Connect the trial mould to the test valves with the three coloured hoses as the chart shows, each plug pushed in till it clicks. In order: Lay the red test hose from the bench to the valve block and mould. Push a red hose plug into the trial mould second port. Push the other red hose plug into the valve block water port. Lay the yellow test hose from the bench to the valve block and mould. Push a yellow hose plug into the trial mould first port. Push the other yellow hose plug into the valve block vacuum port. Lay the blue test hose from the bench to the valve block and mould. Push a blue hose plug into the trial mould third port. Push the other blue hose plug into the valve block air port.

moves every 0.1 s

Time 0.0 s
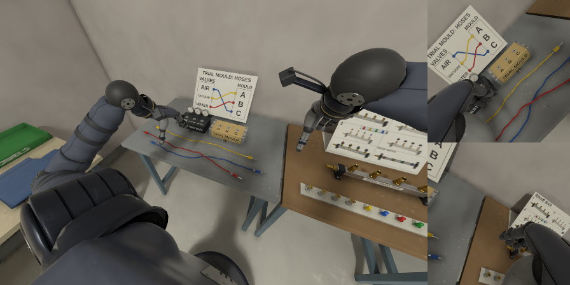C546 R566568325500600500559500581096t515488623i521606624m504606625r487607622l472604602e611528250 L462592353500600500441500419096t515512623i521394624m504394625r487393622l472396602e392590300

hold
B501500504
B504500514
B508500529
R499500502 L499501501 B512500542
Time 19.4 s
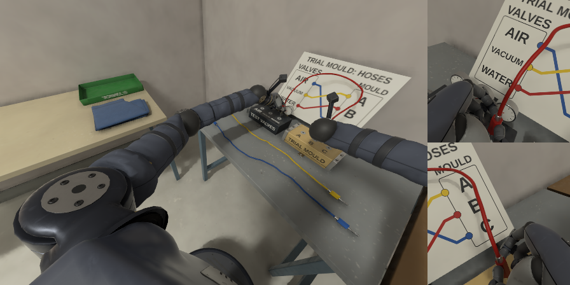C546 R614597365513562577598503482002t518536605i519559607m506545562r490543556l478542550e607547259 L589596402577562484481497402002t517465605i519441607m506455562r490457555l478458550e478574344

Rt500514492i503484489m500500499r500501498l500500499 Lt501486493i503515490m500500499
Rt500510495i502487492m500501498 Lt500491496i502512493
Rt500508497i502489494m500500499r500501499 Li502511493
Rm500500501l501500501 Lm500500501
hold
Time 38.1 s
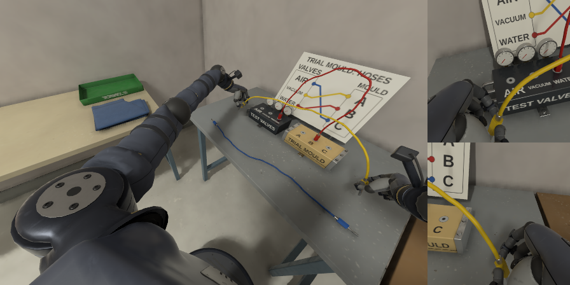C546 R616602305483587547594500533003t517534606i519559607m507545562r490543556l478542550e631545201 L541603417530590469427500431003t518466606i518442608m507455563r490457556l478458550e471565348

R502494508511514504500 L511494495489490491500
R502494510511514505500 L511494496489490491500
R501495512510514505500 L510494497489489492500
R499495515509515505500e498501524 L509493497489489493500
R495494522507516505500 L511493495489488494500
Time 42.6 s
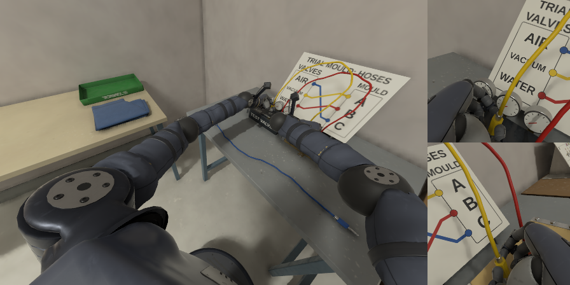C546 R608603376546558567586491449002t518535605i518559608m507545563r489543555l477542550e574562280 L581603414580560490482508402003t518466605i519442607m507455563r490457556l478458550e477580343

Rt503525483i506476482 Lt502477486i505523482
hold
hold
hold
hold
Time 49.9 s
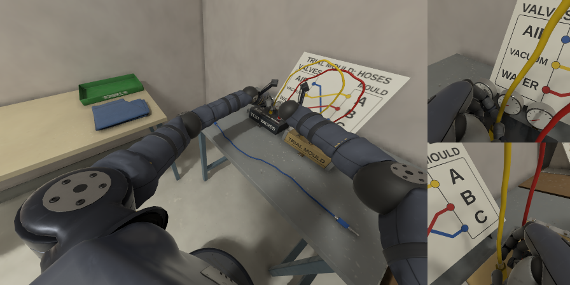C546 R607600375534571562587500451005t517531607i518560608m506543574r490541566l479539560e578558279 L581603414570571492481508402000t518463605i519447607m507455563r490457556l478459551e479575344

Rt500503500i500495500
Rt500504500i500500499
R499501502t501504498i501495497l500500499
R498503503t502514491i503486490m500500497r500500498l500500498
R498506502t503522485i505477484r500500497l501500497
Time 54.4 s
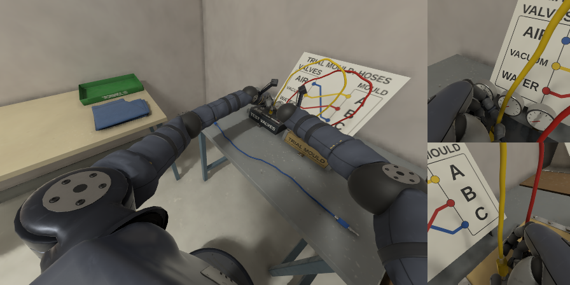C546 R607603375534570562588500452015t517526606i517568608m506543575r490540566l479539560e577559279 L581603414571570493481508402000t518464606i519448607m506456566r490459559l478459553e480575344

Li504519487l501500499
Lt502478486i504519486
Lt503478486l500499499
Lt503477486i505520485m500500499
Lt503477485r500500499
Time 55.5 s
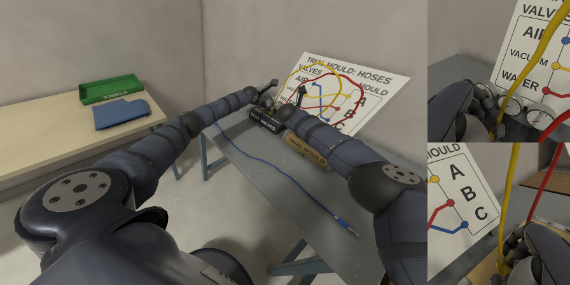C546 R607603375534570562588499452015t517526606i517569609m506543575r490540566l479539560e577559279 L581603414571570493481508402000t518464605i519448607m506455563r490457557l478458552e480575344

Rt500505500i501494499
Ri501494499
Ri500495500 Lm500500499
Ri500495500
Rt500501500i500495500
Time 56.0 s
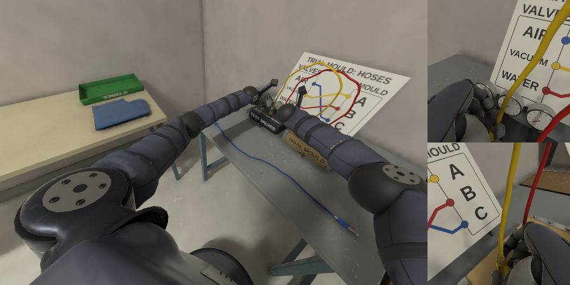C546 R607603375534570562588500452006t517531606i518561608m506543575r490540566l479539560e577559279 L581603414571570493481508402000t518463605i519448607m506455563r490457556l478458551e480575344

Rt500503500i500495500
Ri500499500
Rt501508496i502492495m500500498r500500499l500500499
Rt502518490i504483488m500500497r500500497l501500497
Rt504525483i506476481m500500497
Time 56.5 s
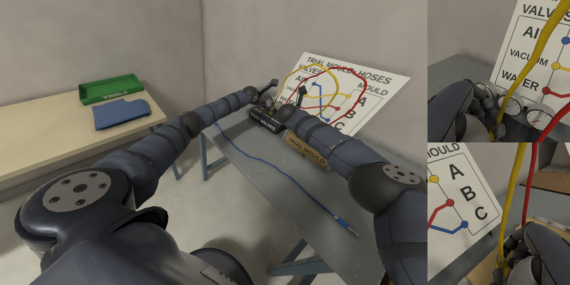C546 R607603375534570562588500452002t517534606i519558608m507543573r490540565l479539559e577559279 L581603414571570493481508402000t518463605i519448607m506455562r490457556l478458551e480575344

Rt503523485m500500497r500500497l501501497
Rt504524486i506475481m500500497r500500497l501500497
Rm500500497
Ri505479484m500500497r500500497l500500498
Rt502523485m500500497r500500497l500500498
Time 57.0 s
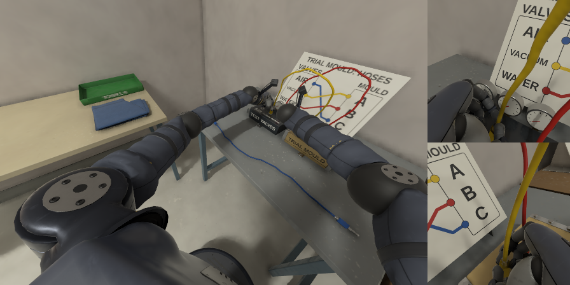C546 R607603375535570563588500452000t519537605i519554606m507543568r490540561l480539555e576559279 L581603414571570492481508402000t518464605i519448607m506455562r490457556l478458551e480575344

R499500499
R499500500m500500497r500501498l500501498
R499500500
R498501500
R499503500m500501499r499501499l500501499
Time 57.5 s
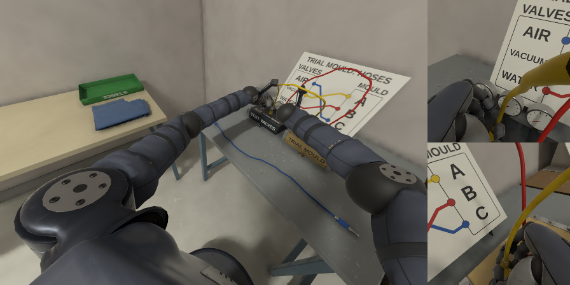C546 R607603376534570562588500452000t518537605i519554607m507544564r491541557l479540552e576559279 L581603414571570492481508402000t518464605i519448607m506455562r490457556l478458551e479575344

R499506500
R499508500
Rt503521486r500502499l500501499
R498507498t503523484i505479483
hold
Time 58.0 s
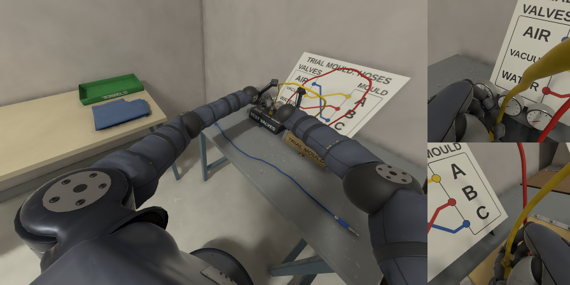C546 R607603376535570563588500452000t519539604i520550606m507546561r490543556l478542551e575560280 L581603414571570493481508402000t518463605i519448607m506455562r490457556l478458551e480575344

R499507498499501501500
Rt503525483i505478481
hold
hold
Rt503526482i505479480
hold
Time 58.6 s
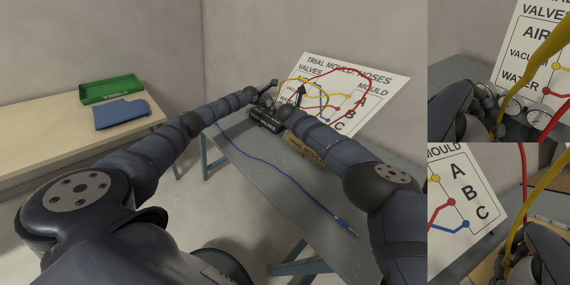C546 R607603376535570562588500452000t519539605i520549607m507546562r490543556l478542551e575560280 L581603414571570493481508402000t518463605i519448607m506455562r490457556l478458551e480575344

R499506499t503525483i505480481l500500501
R500504499t501514491i502491490m500498504r500498502
R500502500t499498499i499508498m500498508r500498506l501498505
R501501500t499489501i498516500l501498507
R501501500t498487502i498517500m500499508r500499505l501498506
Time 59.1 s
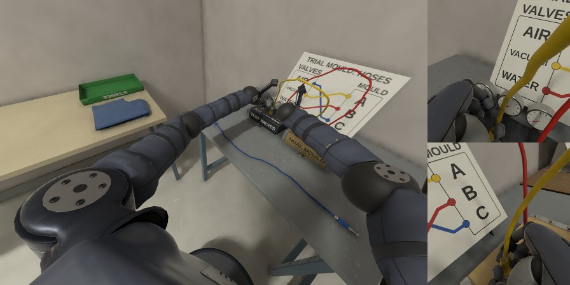C546 R607603376534570562588500452000t519537605i519558609m507544565r490541561l479540555e574560280 L581603414571570493481508402000t518463605i519448607m506455562r490457556l478458551e480575344

R501500500t499488502i498512498m500500506l500499504
R501498500t500496500i499506499m500500505r500500502l500500502
R501495499t500501500i499500500m500500505r500500502
R501493497i500498501m500500503r500500502
R500492497i500497501r500500502
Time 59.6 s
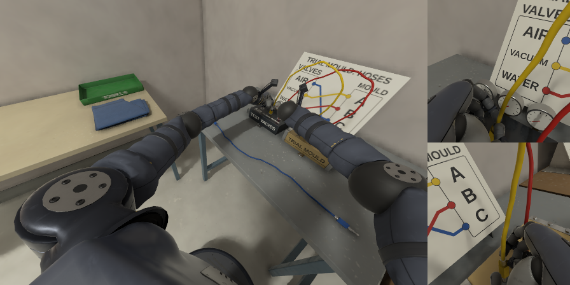C546 R607601375535570562587500451012t518528607i517567608m507544575r490540565l478539559e576558279 L581603414571570492481508402000t518463605i519448607m506455562r490457556l478458551e480575344

R500494498t500504499i501495500
R500497499t500503500i501495500
R500499500t500503500i501495500
Rt500502500i500496500
R499501501t500502500i500497500
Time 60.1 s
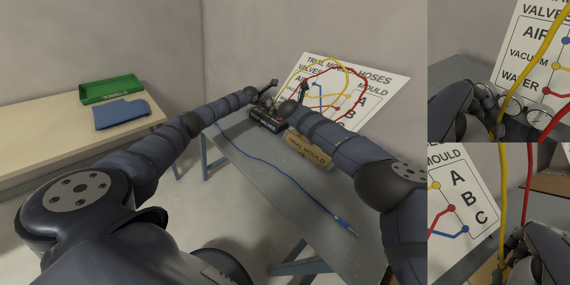C546 R607599375535570562587500451005t518532607i518560608m507544575r490540566l479539559e578557279 L581603414571570493481508402000t518463605i519448607m506455562r490457556l478458551e480575344

Rt500502500
hold
R500501501t500504497i501494497m500500498r500500499l500500499
Rt501509494i502489494m500500497r500500497l500500497
Rt501511494i502489494m500500497l501500497
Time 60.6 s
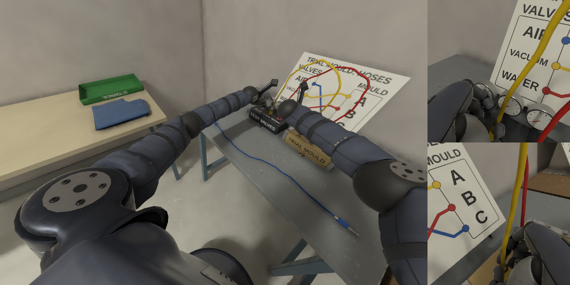C546 R606599375535570562587500451000t518536605i519555606m507544573r490540565l478540558e578557279 L581603414571570493481508402000t518463605i519448607m506455562r490457556l478458551e480575344

Rt501507497i501493497m500500497r500500497
Rt500502500i500498500m500500497r500500497l501501498
Rt500500501i500498501m500500497l501501498
Ri500499500m500500497r500500497l500500498
Ri500499500m500500497r500501498l500500498
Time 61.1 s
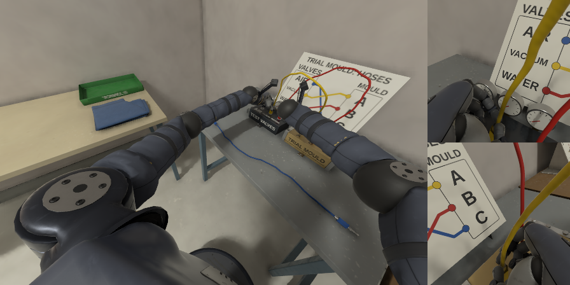C546 R606599375535570562587500451000t518536605i519555607m507544568r490540560l479540555e577557279 L581603414571570493481508402000t518463605i519448607m506455562r490457556l478458551e480575344

Rt500501500l500500499
Rm500500501r500501501l500500501
Ri500499500m500500502l500500502
Rt500501500r500500502
Rt500499500i500501500m500500502r499500502l500500502
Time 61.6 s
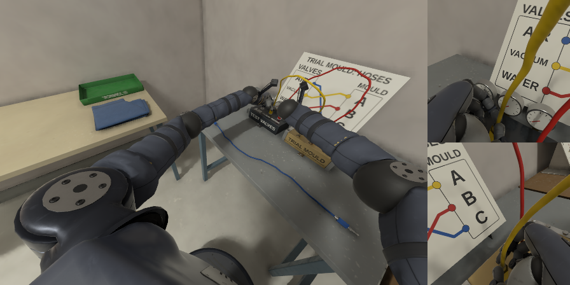C546 R606599375535570562587500451000t518536606i519555608m507544568r490541561l479540555e578557279 L581603414571570493481508402000t518463605i519448607m506455562r490457556l478458551e480575344

Rt500498500i500504500m500499503r500499503
Rt500496501i499507500m499500505r500498503l500500502
Rt500496501m499500505r500499503
Rm500500502l500500502
Rm500500501r500500502
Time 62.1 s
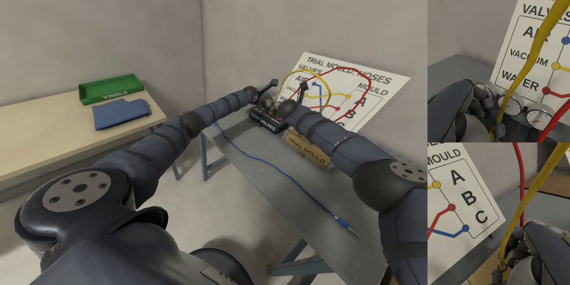C546 R606599375535570562587500451006t518532607i518562608m506543574r490540565l478540558e577557279 L581603414571570493481508402000t518463605i519448607m506455562r490457556l478458551e480575344

R501501500r500500501
R500501499l500499501
R500502498
Rl501499501
R501502499
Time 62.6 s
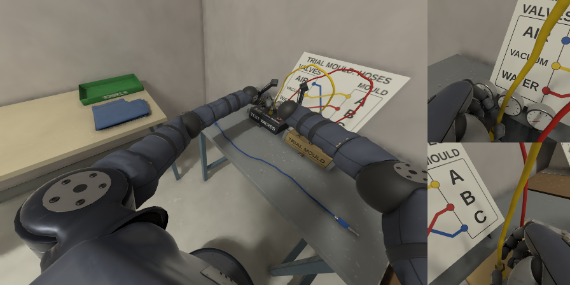C546 R606599374535570562587500452007t518531607i518562608m506543574r490540566l479539560e579557279 L581603414571570493481508402000t518463605i519448607m506455562r490457556l478458551e480575344

Rt500502500i500499500
Rt500504499i500497499
R500501501t500501500i500499500
Rt500504498i501496498
Rt501511494i502489494m500500498r500501498l500500498
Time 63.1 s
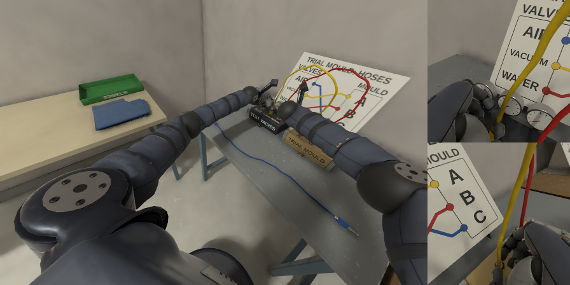C546 R606600374535570562587500451003t518534606i518560607m506543574r490540566l479539560e579557279 L581603414571570493481508402000t518463605i519448607m506455562r490457556l478458551e480575344

Rt500501501i500498501m500500501r500501500l500500499
Rt500506497i501493497m500500499r500500499
Rt502513493i503487493m500500497r500500497l500501498
Rt502517490i503484490l501500497
Rt501514492i502486492m500500497r500500497l501501497
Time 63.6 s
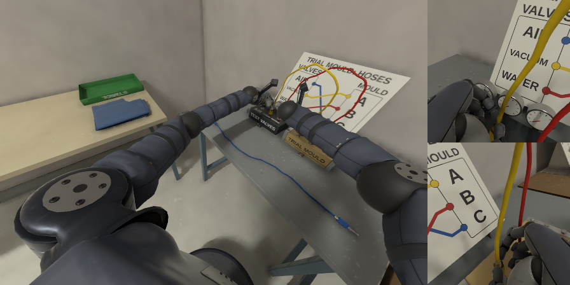C546 R606600374534570562587500452002t518535606i521560608m506543570r490540562l479539556e579557279 L581603414571570492481508402000t518463605i519448607m506455562r490457556l478458551e480575344

Rt501512493i500487492m500500497r500500497l501501498
R501501501t501510494i500489493m500500497l500500498
R502500503t501509495i500490494m500500497r500500497l500500498
R502500504t501508496i500491495m500500497l500500498
R502501503t501507497i500492495m500500497r500501497l500501498
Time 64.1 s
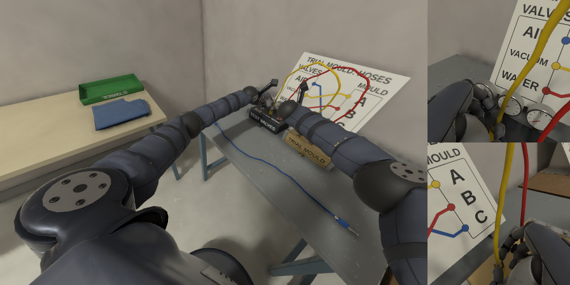C546 R607600375535570562587500451002t517535606i519560608m506543566r490540559l479540553e578557279 L581603414571570493481508402000t518463605i519448607m506455562r490457556l478458551e480575344

R502503502i500492496l500501498
R501505502t501506497i500493496m500501498
R500507502r499501499l500501499
R500509501m500501499
R500509501t499506497m500501499r499501499
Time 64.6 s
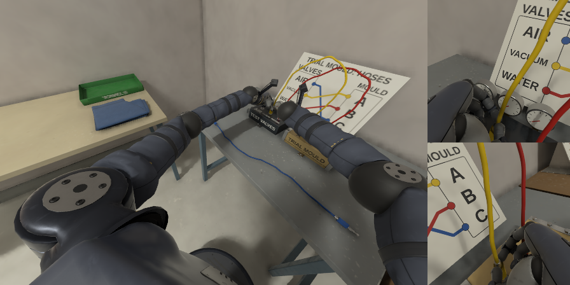C546 R607601375535570562587500451003t519534606i518559608m506545563r490542556l478542551e577558280 L581603414571570493481508402000t518463606i519448607m506455562r490457556l478458551e480575344

Rt499508497r500502499
Rt499509496i502492497
Rt499510495i502492496
hold
hold
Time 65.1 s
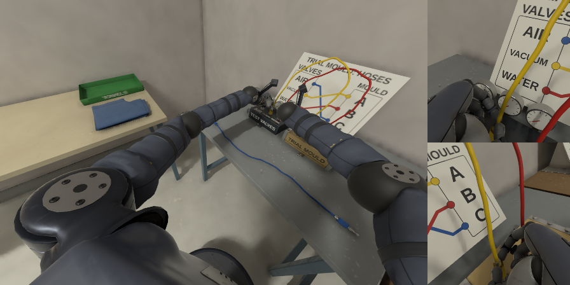C546 R607601375535570562587500451003t519534606i519560608m506545563r490543556l478542551e576559280 L581603414571570493481508402000t518463606i519448607m506455562r490457556l478458551e480575344

Rt499516492i502485492m500500501r500499501
R501505501t501524485i504478485l500500501
R501506501t502526482i505476482
R501508501r500501500l501500500
R501510501l500500499
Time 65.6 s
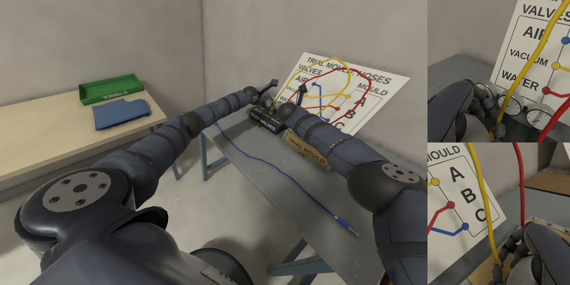C546 R607602375535570562587500451003t519535606i518560608m506545563r490543557l478542552e576559280 L581603414571570493481508402000t518463606i519448607m506455562r490457556l478458551e480575344

R500513501m500500499r500501499
R501512501
R501515501
R501515501
hold
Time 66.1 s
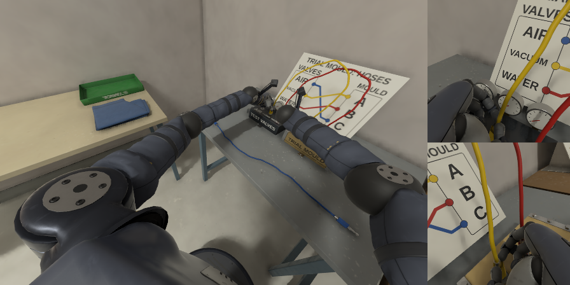C546 R607604376535570563587499451003t520534606i518560607m506545563r490543556l478542551e576560280 L581603415571570493481508402000t518463606i519447607m506455562r490457556l478458551e480575344

Li506524481
hold
hold
hold
R501509501t501516491i503485492
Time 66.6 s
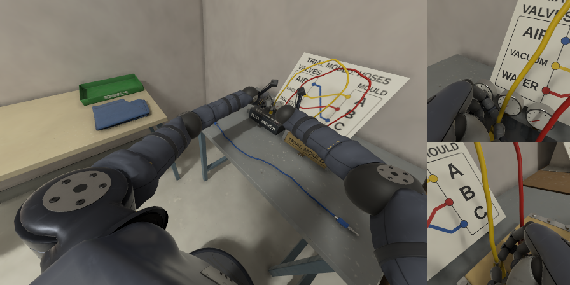C546 R607604375535570563587499451003t520534606i518559607m506545563r490543556l478542551e576560280 L581603415571570493481508402000t518463606i519447607m506455562r490457556l478458551e480575344

R501506501t500502499i500498499
R501504501t500499500i500501500
R501502501t500497500i500503500 Lt504474482
R501500501t500495502i500504500
R501499501t500495501i500504500 Li506523481
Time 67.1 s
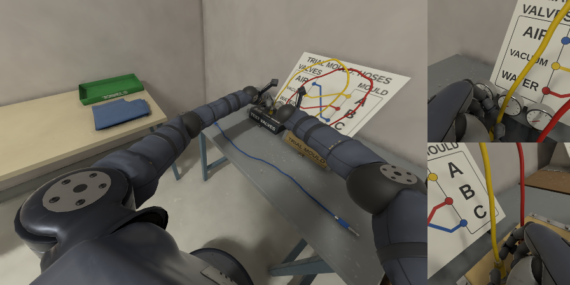C546 R607604375534570562587500452008t520530607i518562607m506545563r490543556l478542551e576560279 L581603414571570492481508402000t518463606i519448607m506455562r490457556l478458551e480575344

R501495501t499497499i499504500m500499502r500499501l500499501
R501492500t497505499i500497501m500498512r500497510l501497509
R501491500
R501492500t498504500m500500508
R500496501t500502500i501495500
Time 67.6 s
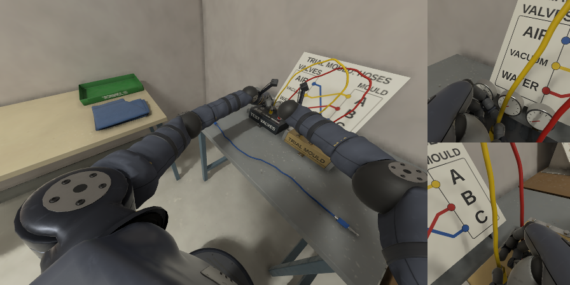C546 R607600375535570562587500451003t517534606i518560608m506543574r490540565l478539559e577557279 L581603414571570493481508402000t518463606i519448607m506455562r490457556l478458551e480575344

Ri500495500
R500501501t500502500i500495500
Rt500503500i501495500
Rt500503500i501495500
R501502501t500503500i500500499
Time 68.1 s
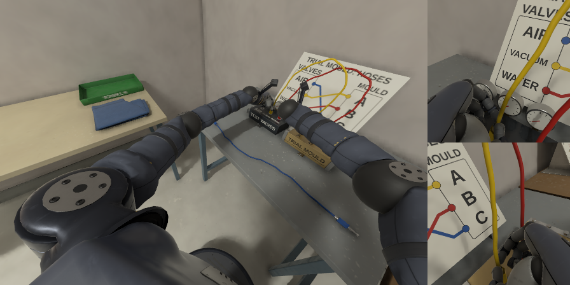C546 R607599375535570562587500451000t518535607i519555609m506543574r490540566l478539560e577557279 L581603414571570493481508402000t518463605i519448607m506455562r490457556l478458551e480575344

R501504501t500503497i500495497
R500507501t501513492i502486491m500500498r500500498l501501498
R500512501t503521486i505478485m500500497r500500497
R500517502t503526481i506475479m500500497l501500497
R500522502t503525482i505477480m500500497r500500497l500500497
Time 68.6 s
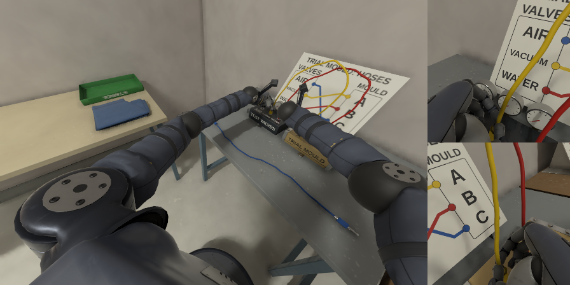C546 R607600376535569563587500451000t519538604i520552607m506544571r490540563l479540558e576558280 L581603414571570493481508402000t518463606i519447607m506455562r490457556l478458551e480575344

R500528501t502524485i505478483m500500497r500500497
R500531501t502523486m500500497r500500497l500500498
R500527500m500500497r500500497l501501498
R499526500m500500497l501501498
Rm500500497r500501497l500501498
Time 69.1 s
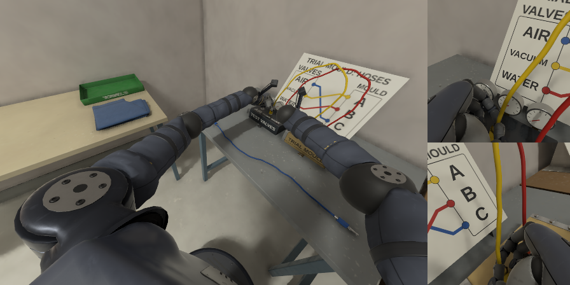C546 R608604377536569563587499451000t519538603i520552605m506544566r490540559l479540553e575561281 L582603415571570493481508402000t518463606i519447607m506455562r490457556l478458551e481575345

hold
Rm500501497l500501498
hold
Rr499501499l500501499
hold
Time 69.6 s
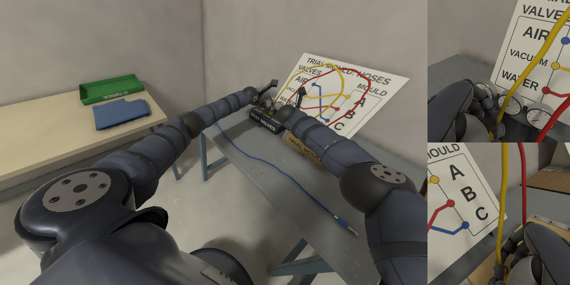C546 R608603377536569563587499451000t519538603i520552605m506545563r490542557l478542551e574561281 L582603415571570493481508402000t518463606i519447607m506455562r490457556l478458551e481575345

hold
hold
hold
hold
R499519499r500501499 L502504502
R498513498t501518491i503483490m500500502r500501501l500500501 L502503502t503479486i505519486m500500502r500501501l501500501
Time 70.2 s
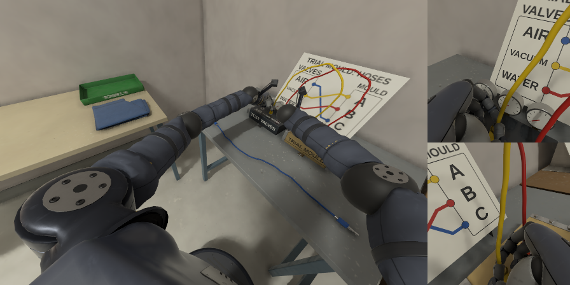C546 R608603376535569563587500451000t519538603i520552605m506545563r490542556l478542551e575560281 L581603415571570493481508402000t518463606i519447607m506455562r490457556l478458551e480575345

R498508498t499506498i500496497m500499506r500499504 L502502502t501492496i501505495m500501507r500500503
R498504497t498495503i498509501m500498508r500498508l501497505 L501501501t500503500i499492500m500503508r500502508l501502504
R498503497t498492504i498511502m500499505r500499505l501498505 L500500500t500506501i499489501m500501508r500501505l501502507
R498501498t498491504i498511502m500500503r500500502l500499503 L499499500t499507502i498489502
R498496496t499495501i499506501m500500502r500500502l500500502 L496496500t499505501i499494501m500499504r500500502
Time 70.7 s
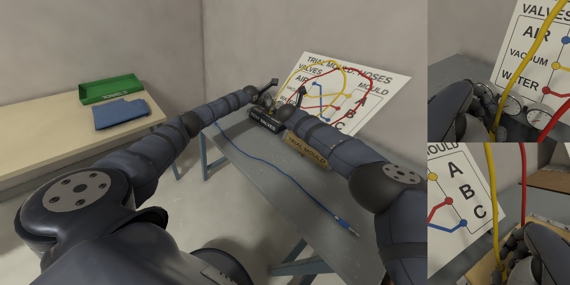C546 R606603374534571562588500452008t517530608i518563608m507543571r490541563l478540556e576559279 L581602414570571492481508402008t518469607i518436608m507457573r490459563l479461558e479575344

R495492491t500499499m500500502l500500502 L490492500t500501500i500499500l500500502
R492487484t500501499m500500502r500500502 L482487499i500501500r500500502
R488483476499500500500t500496499i499506500m500500502r500500502l500500502e528490488 L475484498501501501500t500504500i500497500
R486481468494497500500i499507500 L467481497503502505500r500501501
R486482464489494499500i500503500m500501501 L463481497506504509500r500501501
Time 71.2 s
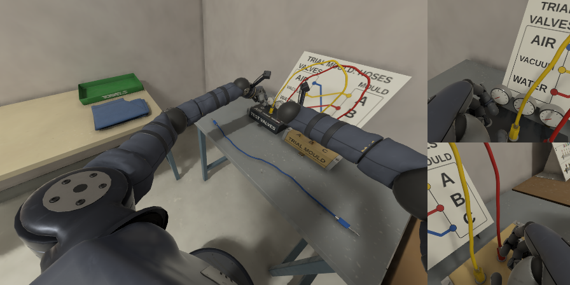C546 R601595363533574559589497455015t517527606i517569608m507543574r490541566l478539559e589553274 L568594414567574494480510403013t517473606i518433608m507457574r490459565l479461560e467573347

R489484464485493499500 L464484498508506512500e468485505
R491488466483492499500 L468489498508507513500
R494492469483491499500i500499500 L471491498508506513500
R496495470483492499500 L474494497509506513500
R497496472483492499500e510481490 L476495498509506513500
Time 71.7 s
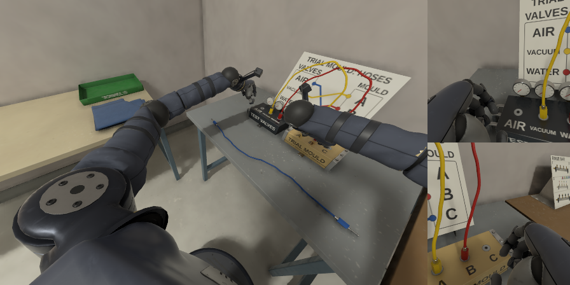C546 R596591344527588540594484471015t517526606i517568608m507544574r490541566l478539559e600545266 L551590413547588501465520408014t517474607i517432608m507457574r490460566l479461560e452568348

R497498473482492499500e508479490 L476498498508506514500
R499499473482492499500e507477489 L477499498508506514500
R499500473483492500500e505477490 L478499498509507513500
R500500474483492499500 L479501497509507513500
R501502474483492499500e505484490 L479502497509506514500
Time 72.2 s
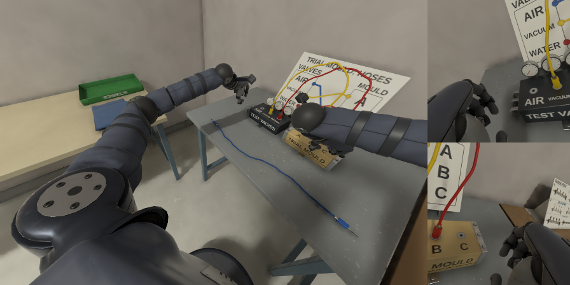C546 R596591331525595517597477490015t517526606i517568608m507544574r490541566l478539559e604534260 L539590412527596511451523416014t517474607i517432608m507457574r490460566l479461560e444564348

R502503474483492499500e503482491 L480503498509506514500
R502504475483492499500e503485491 L481504498509506513500
R502505475483492499500e502486492 L481505498509506513500
R503506475483492499500e500483492 L482507497508506513500
R504507475484492499500e498482493 L482508497508506513500
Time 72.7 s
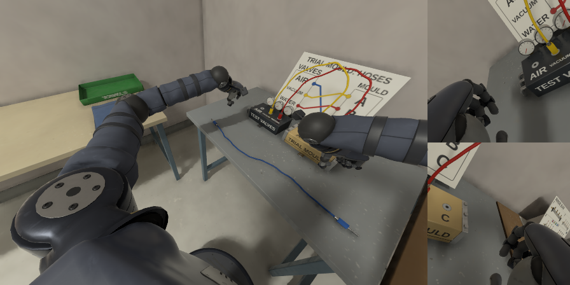C546 R597593314526596489596475515015t517526606i517568608m507544574r490541566l478539559e605525256 L526593411502596527435522427014t517474607i517432608m507457574r490460566l479461560e438562347

R503509475484492499500e497484494 L482510497509506514500
R504510475483492499500e499491496 L482510498509506514500
R504511475483492499500 L482512497509506513500
R505513476483492499500 L482514497509506513500
R505515476484492499500 L483515497508506513500
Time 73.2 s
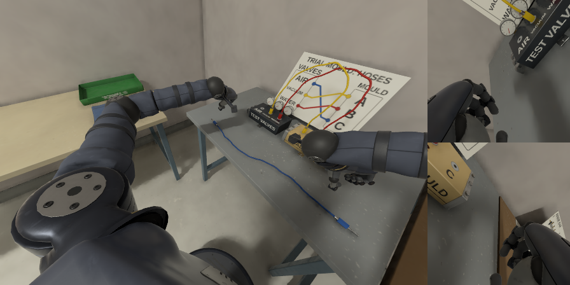C546 R600599300532588464591482537015t517526606i517568608m507544574r490541566l478539559e605521253 L516599411483588544422516439014t517474607i517432608m507457574r490460566l479461560e431562345

R505517475484492499500 L484517497508506513500
R505519475484492499500 L484520497509506514500
R505523476483492499500 L483523497509506514500
R505525477484492499500 L484525498509506513500
R503525481486493499500 L486525498508505511500
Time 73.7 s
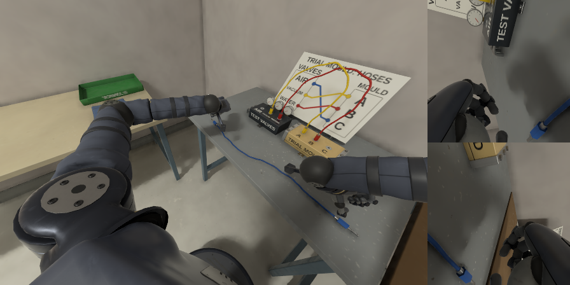C546 R603610286540574445584494554015t517526606i517568608m507544574r490541566l478540559e607525254 L506610410469573560414505450014t517474607i517432608m507457574r490460566l479461560e426564343

R502523485489494499500 L489523498506504508500
R501519490492496499500 L492520499504502506500e499503499
R500515493495497500500e501514504 L494515499503502504500
R500508496e505510499 L498508499
L499503499500500501500
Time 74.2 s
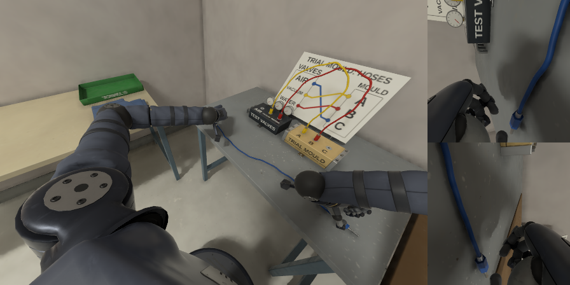C546 R603618282544567440581500559015t517526606i517568608m507544574r490541566l478539559e607532256 L503618410466567566411500453014t517474607i517432608m507457574r490460566l479461560e424567341

R500500500500500500500
hold
R500501500 L500501500
R500505499 L500505500
R500509499 L500509500
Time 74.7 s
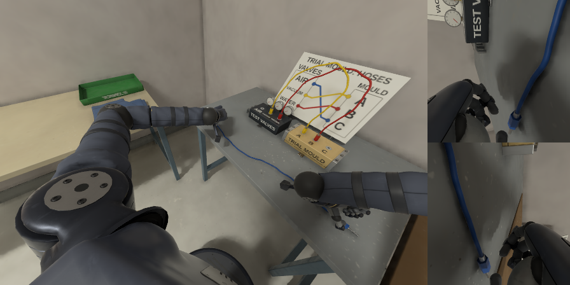C546 R603620282544567440581500559015t517526606i517568608m507544574r490541566l478539559e608533256 L503619410465567566412500453014t517474607i517432608m507457574r490460566l479461560e425567342

R500512499 L500513501
R500513500500501500500 L499514501
R500512500 L500512500
R500509500 L500509500
R500506500 L500506500
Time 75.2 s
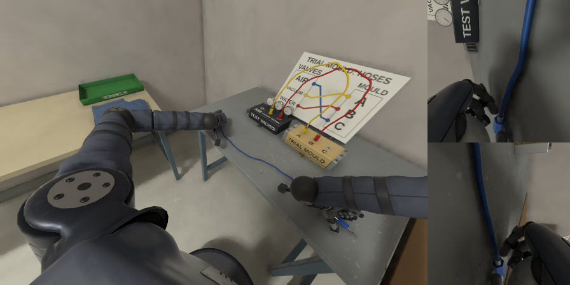C546 R603625282543567440581500558015t517526606i517568608m507544574r490541566l478539559e607537258 L503625410465567566412500453014t517474607i517432608m507457574r490460566l479461560e426569341

R500504500t500504500i500496500 L500504500t500496500i500505500
R500503499i501495500 L500503499t500495500
R500504499 L500504500i501505500
Rt501503500i501495500 Li501505500
Li501505500
